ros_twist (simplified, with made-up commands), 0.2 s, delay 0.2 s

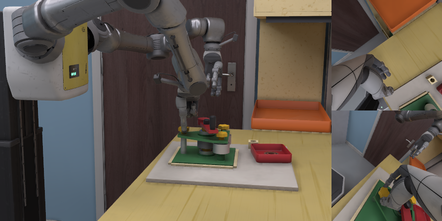R 478 -11 108, 0 2 -100, -5 100 2, 16, tips 15 27 134, 21 69 135, 7 49 68, -12 47 60. L 548 289 188, 0 -71 -71, 0 -71 71, 30, tips 15 -27 135, 26 -74 136, 7 -74 135, -11 -43 71. Base. Camera 675 -1395 411, -18 97 -18, 98 18 0

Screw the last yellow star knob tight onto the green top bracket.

right_twist: {linear: {x: 0.000, y: -0.002, z: 0.006}, angular: {x: 0.00, y: -0.03, z: 0.13}}
right_gripper: {position: 0.018}
right_thumb: {thumb_x: -0.003, thumb_y: -0.007, thumb_z: -0.001}
right_index: {index_x: 0.001, index_y: 0.005, index_z: 0.001}
right_middle: {middle_x: 0.000, middle_y: 0.000, middle_z: 0.000}
right_ring: {ring_x: 0.000, ring_y: 0.000, ring_z: 0.000}
left_twist: {linear: {x: 0.000, y: 0.000, z: 0.000}, angular: {x: 0.00, y: 0.00, z: 0.00}}
left_gripper: {position: 0.030}
left_thumb: {thumb_x: 0.000, thumb_y: 0.000, thumb_z: 0.000}
left_index: {index_x: 0.000, index_y: 0.000, index_z: 0.000}
left_middle: {middle_x: 0.000, middle_y: 0.000, middle_z: 0.000}
left_ring: {ring_x: 0.000, ring_y: 0.000, ring_z: 0.000}
cmd_vel: {linear: {x: 0.000, y: 0.000}, angular: {z: 0.00}}
